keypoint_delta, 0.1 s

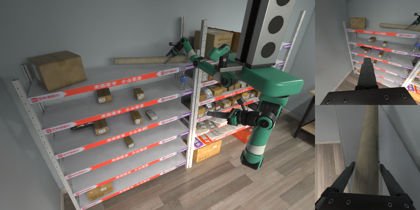R 60 509 1620, -68 72 13, -8 -24 97, 74. L 249 503 722, -75 26 61, 61 -8 79, 0. Base. Camera 2165, -1 52 85, 100 3 0

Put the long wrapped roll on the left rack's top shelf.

R501500499495495511498498492 L500500500499500500499500500 B511458540
